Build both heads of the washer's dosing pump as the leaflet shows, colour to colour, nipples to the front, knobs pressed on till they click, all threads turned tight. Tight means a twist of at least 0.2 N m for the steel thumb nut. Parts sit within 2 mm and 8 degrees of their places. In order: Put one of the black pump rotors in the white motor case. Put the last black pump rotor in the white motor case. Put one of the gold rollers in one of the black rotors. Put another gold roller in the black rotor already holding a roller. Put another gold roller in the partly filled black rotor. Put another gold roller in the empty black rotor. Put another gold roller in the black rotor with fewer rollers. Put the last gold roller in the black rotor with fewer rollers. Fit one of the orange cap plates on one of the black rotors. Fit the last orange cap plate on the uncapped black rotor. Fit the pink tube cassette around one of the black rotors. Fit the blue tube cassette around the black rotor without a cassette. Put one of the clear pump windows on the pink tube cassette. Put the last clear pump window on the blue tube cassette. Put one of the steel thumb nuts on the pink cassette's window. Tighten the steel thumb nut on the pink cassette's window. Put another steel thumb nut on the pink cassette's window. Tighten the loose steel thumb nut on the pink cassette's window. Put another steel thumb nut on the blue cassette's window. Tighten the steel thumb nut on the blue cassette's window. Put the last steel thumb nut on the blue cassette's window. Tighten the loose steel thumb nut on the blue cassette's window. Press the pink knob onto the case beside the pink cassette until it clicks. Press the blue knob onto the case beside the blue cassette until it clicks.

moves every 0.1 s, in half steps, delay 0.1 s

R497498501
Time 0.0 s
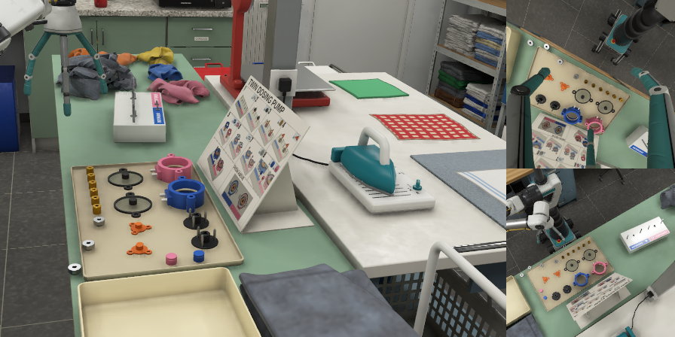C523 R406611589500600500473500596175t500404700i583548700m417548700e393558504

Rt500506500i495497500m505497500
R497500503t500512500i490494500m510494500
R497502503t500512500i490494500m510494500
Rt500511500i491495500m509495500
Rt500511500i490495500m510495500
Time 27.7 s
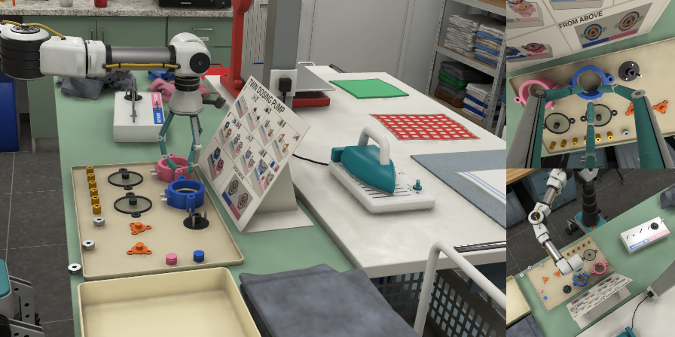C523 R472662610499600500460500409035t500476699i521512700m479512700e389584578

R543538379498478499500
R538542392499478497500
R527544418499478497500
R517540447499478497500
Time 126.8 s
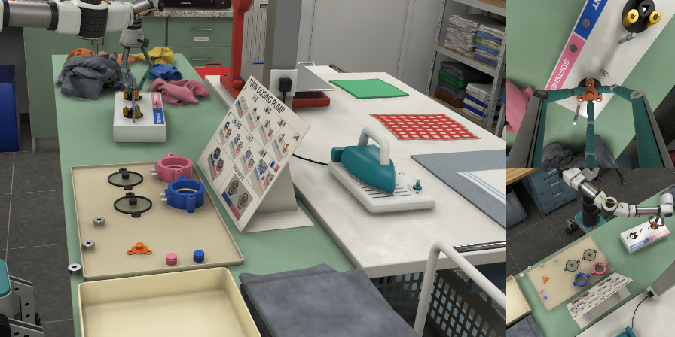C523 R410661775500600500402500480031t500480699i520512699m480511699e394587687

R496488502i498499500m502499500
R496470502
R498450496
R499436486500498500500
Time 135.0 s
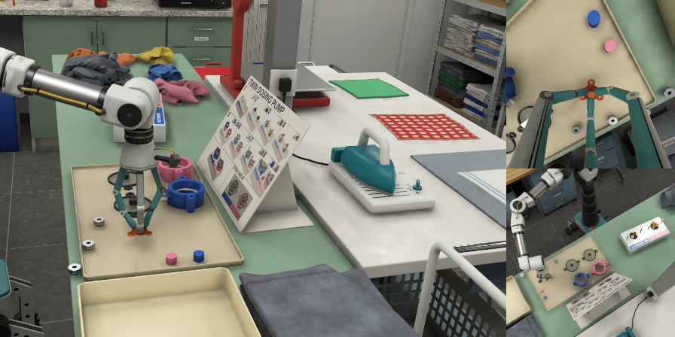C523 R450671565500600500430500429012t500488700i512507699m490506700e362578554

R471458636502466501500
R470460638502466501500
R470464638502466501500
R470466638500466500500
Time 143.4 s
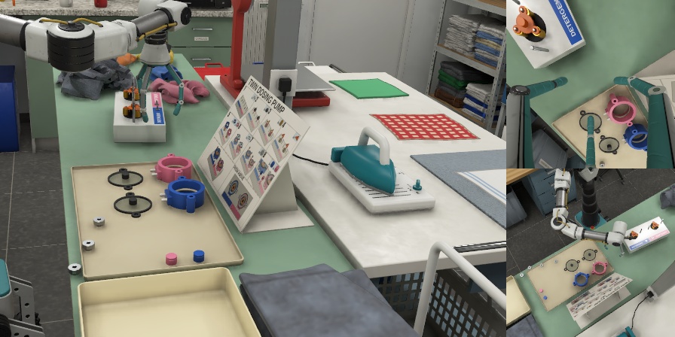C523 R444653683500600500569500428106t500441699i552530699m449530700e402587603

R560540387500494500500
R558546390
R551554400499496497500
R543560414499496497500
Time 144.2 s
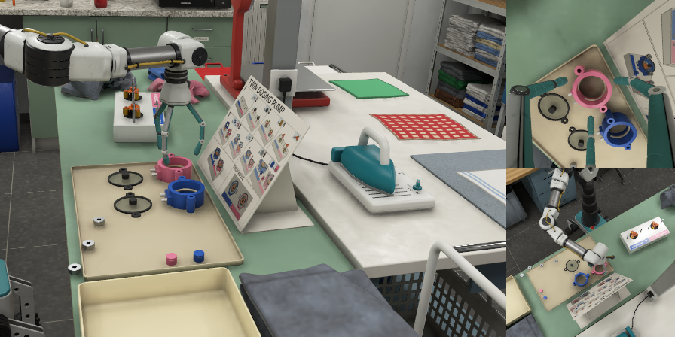C523 R460670654500600500573500432106t500441699i552530699m449530700e396591591

hold
hold
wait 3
R496496502
hold
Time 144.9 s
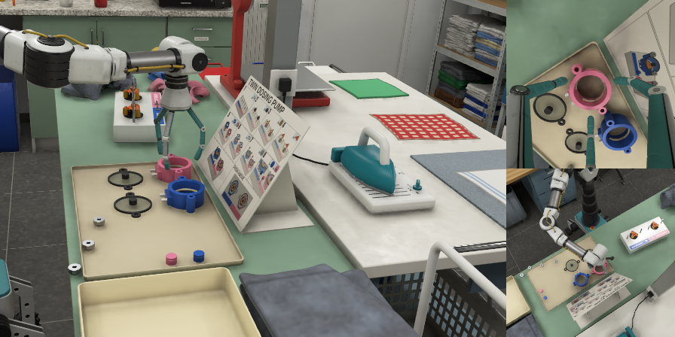C523 R460671654500600500573500432106t500441699i552530699m449530700e396591591

hold
R498510503
R497522505
R497528505
R496524502
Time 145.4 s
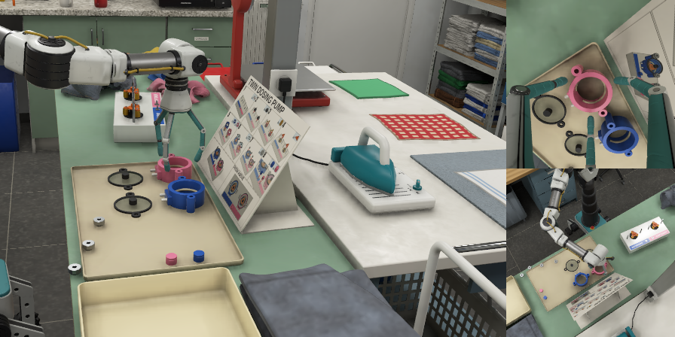C523 R460674654500600500573500432106t500441699i552530699m449530700e397593592

R496514500
hold
hold
hold
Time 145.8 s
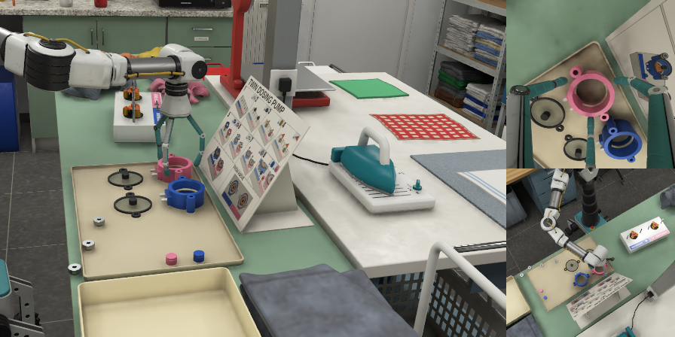C523 R460676654500600500573500432106t500441699i551530699m449530700e396593592

Rt500503500i497499500m502499500
Rt500505500i495497500m504498500
Rt500505500
Rt500505500i496497500m504497500
Rt500505500i495497500m504497500
Rt500505500m504497500
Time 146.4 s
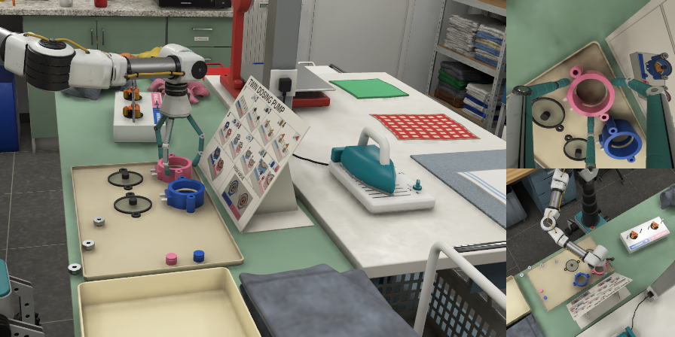C523 R460676654500600500573500432093t500448699i546526699m454527700e396593592

Rt500505500i499500500m504498500
Rt500502500i497499500m503499500
Rt500506499i491495499m508495499
Rt500509499i487493499m512493499
R497494501t500508499
R497476501500504500500
R496456502500512500500
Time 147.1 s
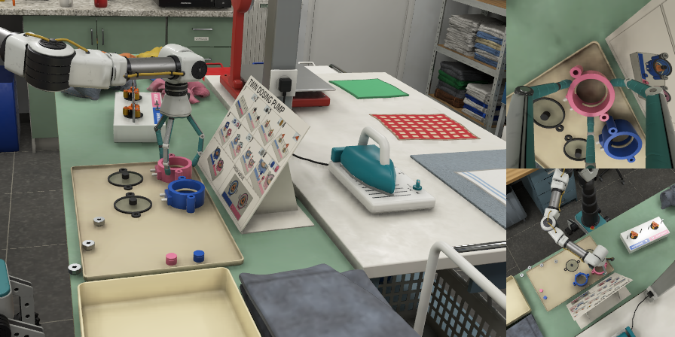C523 R460676654500600499573500432088t500451699i544526699m455526700e396593592

R495440509500524500500
R491434516500536500500
R486434529500544500500
R481434540500546500500
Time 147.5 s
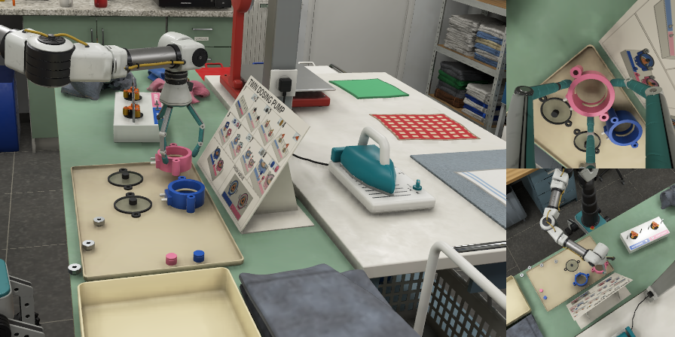C523 R459666656500600500560500420088t500451699i544526699m455526700e397590592

R477438551500548500500
R476442558500548500500
R472448560500548500500
R472454563500546500500
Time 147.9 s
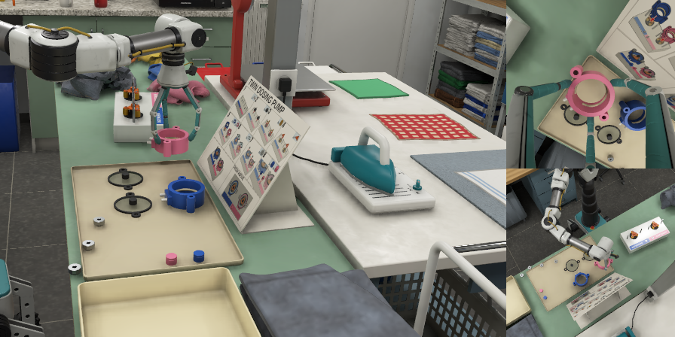C523 R455657665500600500535500406088t500451699i544526699m455526700e399588596

R471456564500546500500
R469460568500546500500
R469464568500548500500e517488538
R468466570500548500500
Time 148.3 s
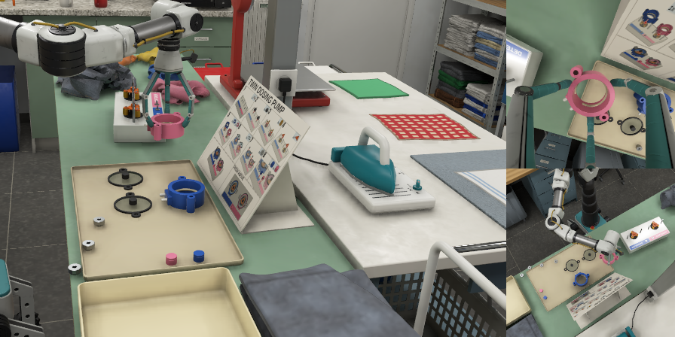C523 R451650676500600500508500400088t500451699i544526699m455526700e402586602

R467468569500548500500m512495499
R467468571500548500500
R467472571500548500500
R467474571500548500500
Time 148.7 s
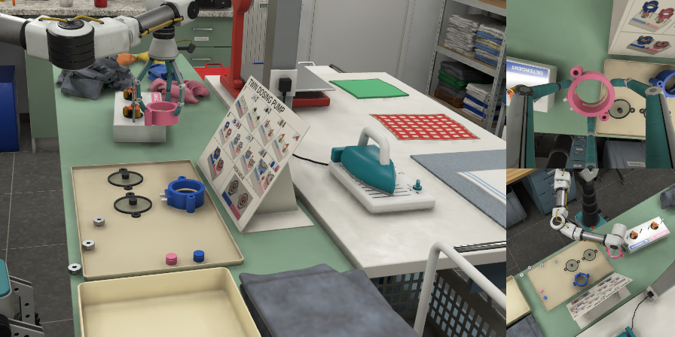C523 R446645688500600500480500402088t500451699i544526699m455526700e405585610

R467474571500546500500
R469474572500546500500
R469476572500546500500
R467478571500548500500
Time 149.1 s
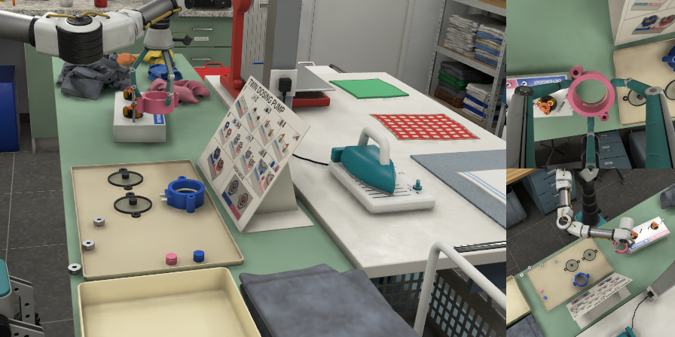C523 R441642700500600500454500411088t500451699i544526699m455526700e407584619

R466480573500548500500
R466482573500548500500
R466482573500548500500
R466484573500548500500
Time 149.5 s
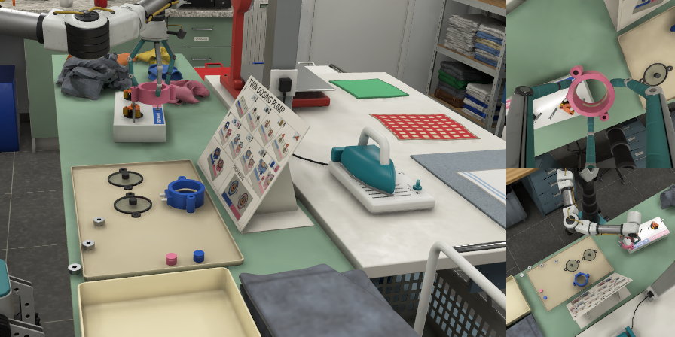C523 R436639712500600500431500428088t500451699i544526699m455526700e409583630

R466484573500546500500
R466484573500546500500
R468486574501546498500
R465488575501548498500
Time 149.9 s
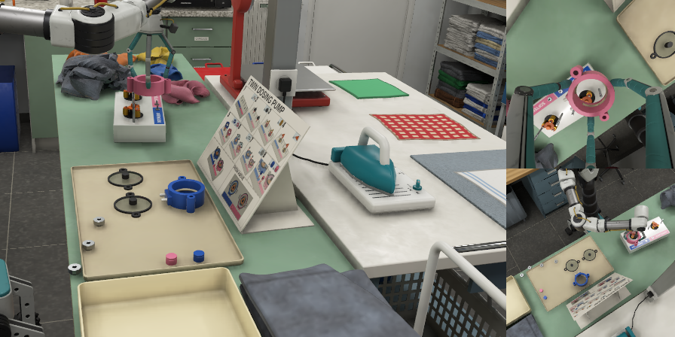C523 R431637724500600500414499449088t500451699i544526699m455526700e409583641

R465490575501548498500
R465490575500548500500
R468490574500548500500
R466492573500548500500
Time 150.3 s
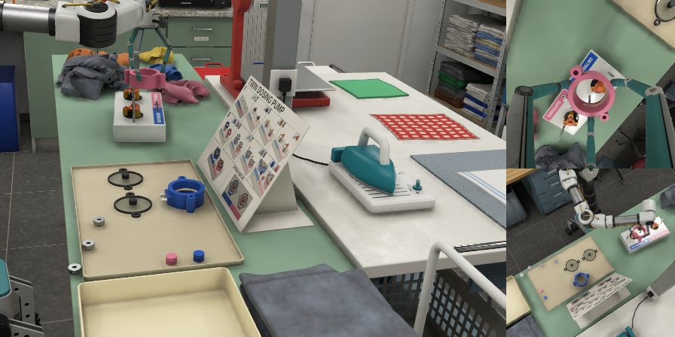C523 R426636737500600500403500476088t500451699i544526699m455526700e408582652

R466494573501546498500
R466494573501546498500
R465496575501546498500
R467498576500548500500
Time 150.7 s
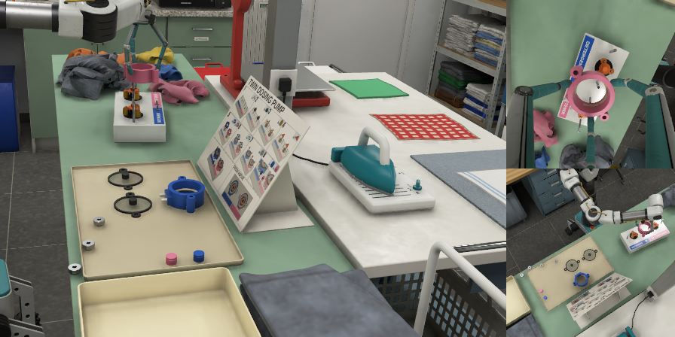C523 R421635749500600500400500503088t500451699i544526699m455526700e405581664

R467502576500548500500
R468504574500548500500
R466508573501546498500
R466512570501546498500
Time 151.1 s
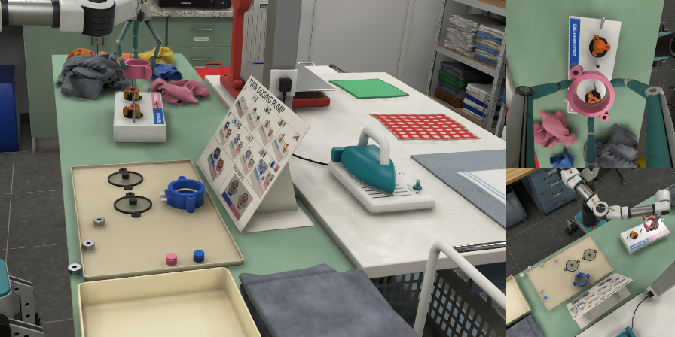C523 R416636762500600500405500531088t500451699i544526699m455526700e401580676

R468518567501548498500
R471522562500548500500
R477526551502548501500
R481528540503546499500
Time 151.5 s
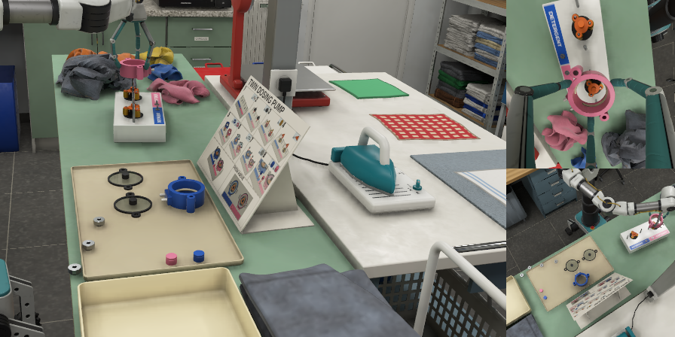C523 R411640773500600500417500556088t500451699i544526699m455526700e395581686

R489528523501546498500
R492526514501542498500
R494516506500530500500
hold
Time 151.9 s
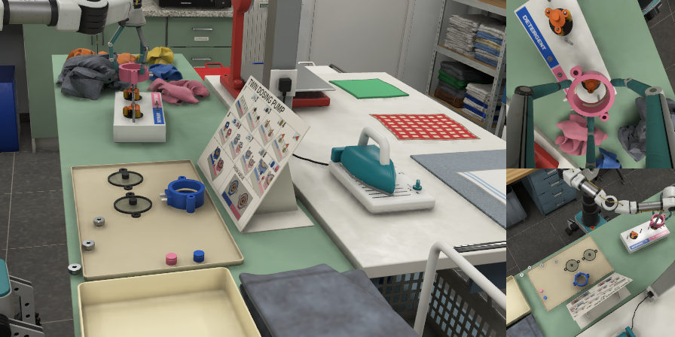C523 R410645776500600500434500575088t500451699i544526699m455526700e394584689

Ri488495499
hold
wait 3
R497498498
hold
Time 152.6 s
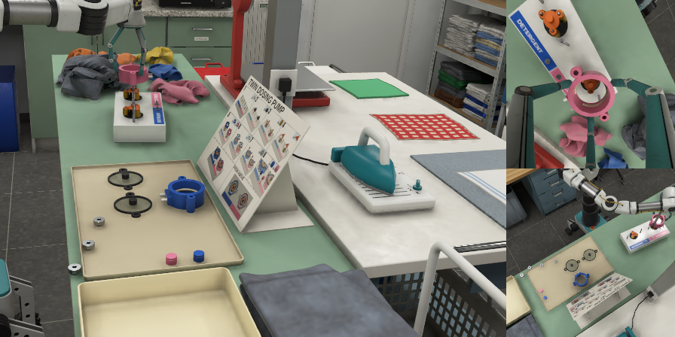C523 R410645776500600500435500576088t500452699i544526699m455526700e394584689

hold
hold
R497498501
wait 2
R497498501
R498500499
R498504499
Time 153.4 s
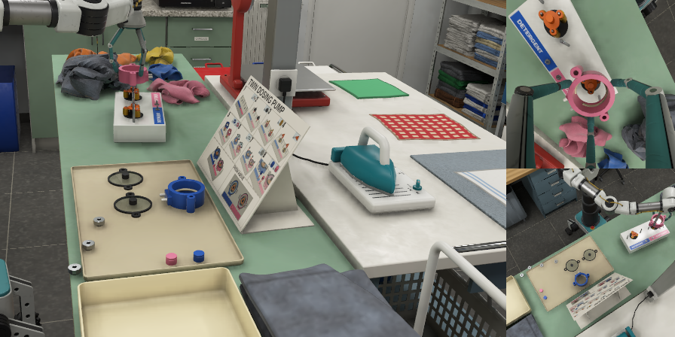C523 R410646776500600500435500576088t500452699i544526699m455526700e394584688

R498508499
R497510501
R497510501
hold
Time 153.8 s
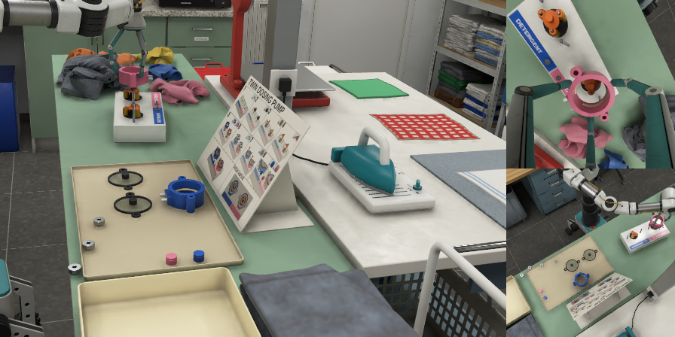C523 R410647776500600500435500576088t500452699i544526699m455526700e394585688

hold
hold
hold
R497510501
R497522501
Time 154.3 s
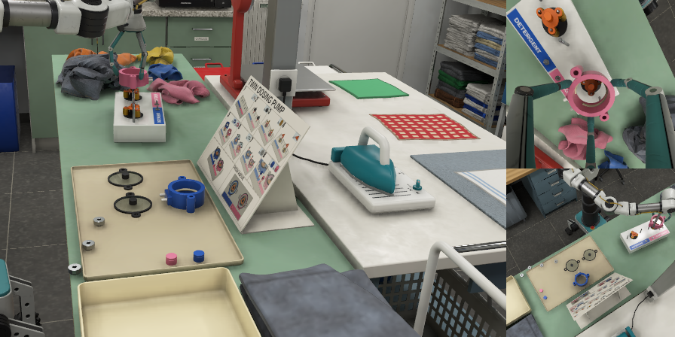C523 R410648776500600500435500576088t500452699i544526699m455526700e394585688

R497534501
R497534501
R496534500
R497534501
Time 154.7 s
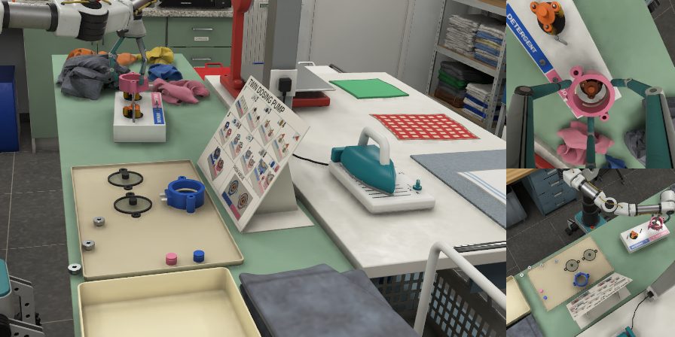C523 R410655776500600500435500576088t500452699i544526699m455526700e394589688

R497536501
R497534501
R497526501
R497516501
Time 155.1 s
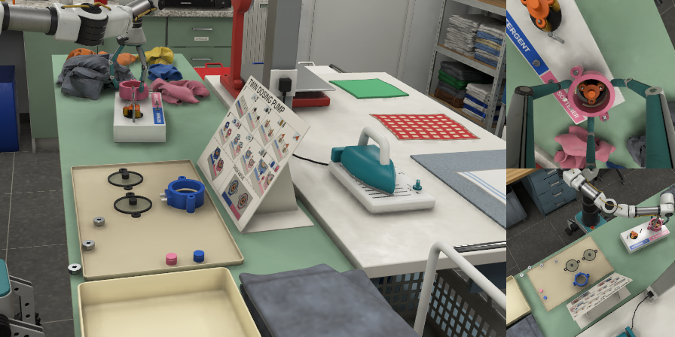C523 R410661776500600500435500576088t500452699i544526699m455526700e393592688

R497508501
hold
hold
hold
Rt500503500i494497500m506498500
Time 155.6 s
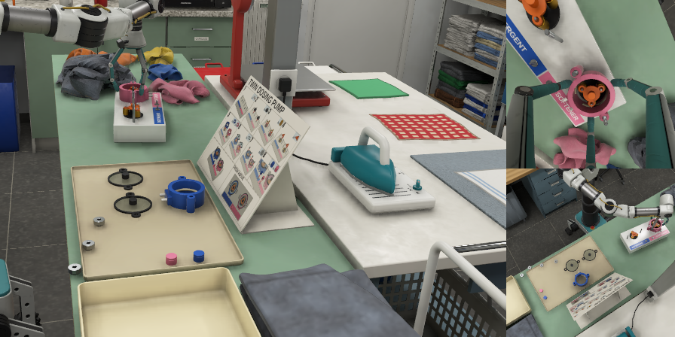C523 R410662776500600500435500576092t500450699i546527700m454527700e393592688

Rt500499500i500500501m500500501
Ri501500500m499500500
Rt500498500i501501500m499501500
Rt500498500i501501500m498501500
Rt500497500i502501500m498501500
Rt500491500i506503500m494503500
Ri505502500m496502500
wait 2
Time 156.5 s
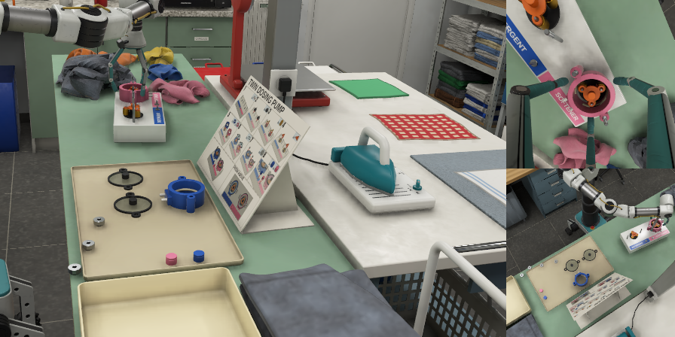C523 R410662776500600500435500576106t500440699i552529700m449530700e393592688

R496488500
R496472500
R498448499500502500500
R501430494500504500500
R508428475500508500500
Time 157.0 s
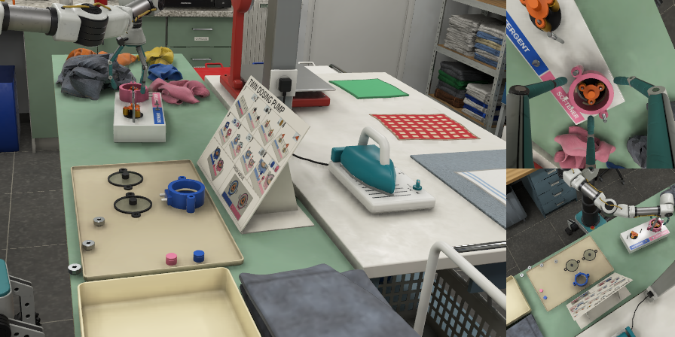C523 R410657776500600500436500577106t500440699i552529700m449530700e394589687

R516442445498512499500
R530460413498516499500
R539474391500518500500
R544484377499518502500e543520391
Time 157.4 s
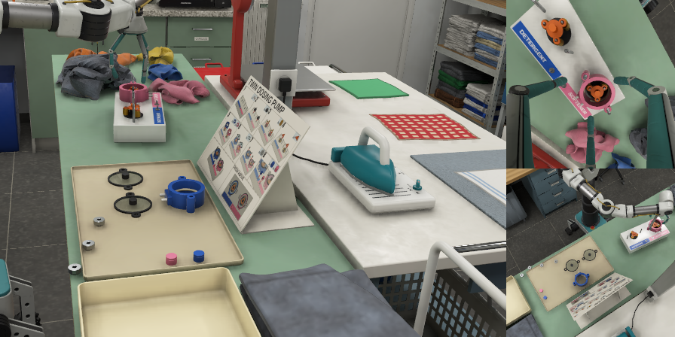C523 R414648766501600500441500581106t500440699i552529700m449530700e401587676

R546490374499520502500e537520385
R546494374499520502500
R546496374499520502500
R544500373497518501500
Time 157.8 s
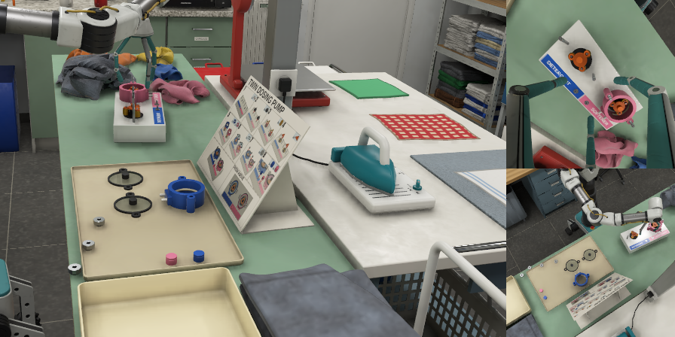C523 R422646745500600501451499587106t500440699i552529700m449530700e407590655

R546500374498518499500
R546502374498518499500
R546504374500520500500
R544506373499520502500
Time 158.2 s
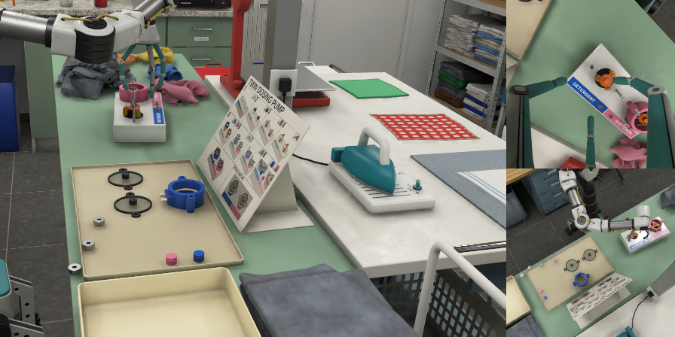C523 R430647723501600501461500592106t500440699i552529700m449530700e408591635

R546506374499520502500
R546506374497518501500
R546508374498518499500
R546510374498518499500
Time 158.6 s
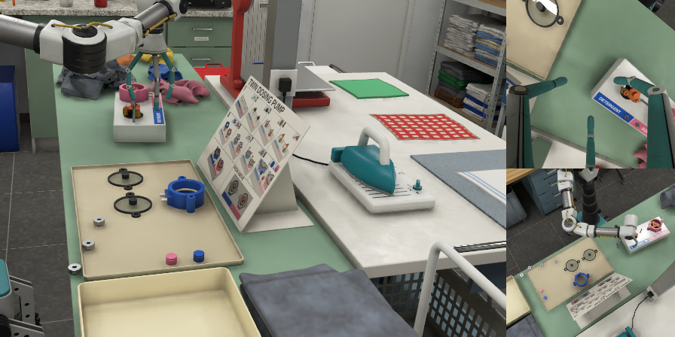C523 R439648701500600500472500596106t500440699i552529700m449530700e406592617

R546510374500520500500
R546512374500520500500
R546514374500520500500
R546516374500520500500
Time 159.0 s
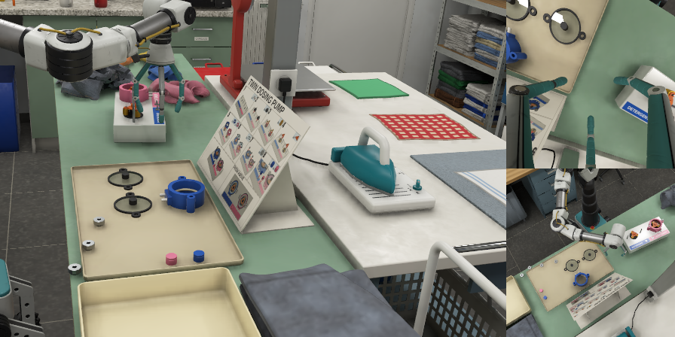C523 R447651679500600501483499598106t500440699i552529700m449530700e401591602

R546516374498520499500
R543518375498518499500
R545520376498518499500
R545522376500518500500
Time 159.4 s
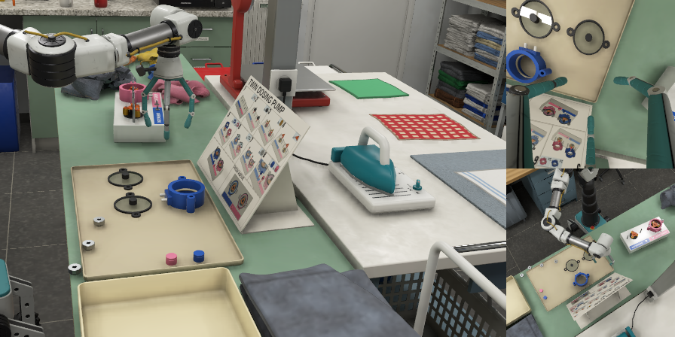C523 R455654658500600500494500600106t500440699i552529700m449530700e396591590

R545526376500520500500
R544528377500520500500
R544534377498520499500
R542540385498518499500
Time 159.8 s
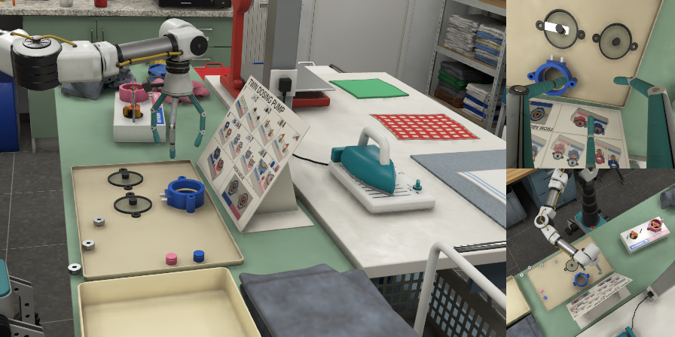C523 R463659637499600501505499600106t500440699i552529700m449530700e391591582

R538546395498518499500
R529548415498520499500
R518546441498520499500
R509534468499516497500
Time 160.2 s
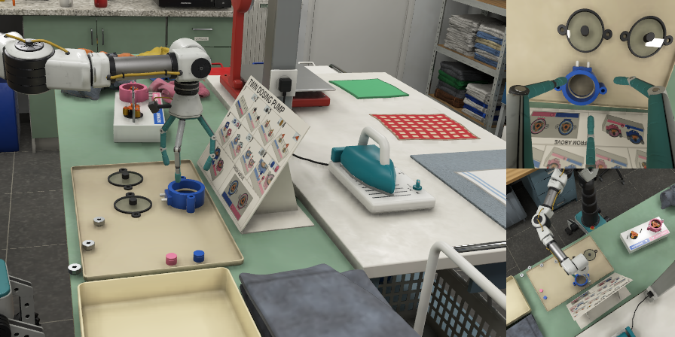C523 R470667619499600500517500599106t500440699i552529700m449530700e389592580

R503520488
hold
hold
hold
